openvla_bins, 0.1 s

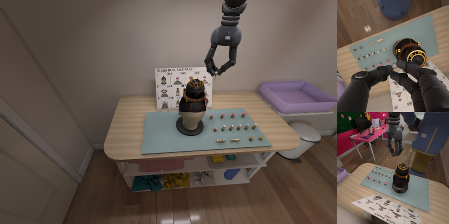R 224 -189 606, 1 75 67, -94 -22 26, 0, tips 0 -10 176, 15 17 178, -15 3 175. Base. Camera 658, 0 -75 -66

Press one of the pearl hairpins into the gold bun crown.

116 122 129 128 126 126 0 128 128 128 128 128 128 128 128 128 128 128 128
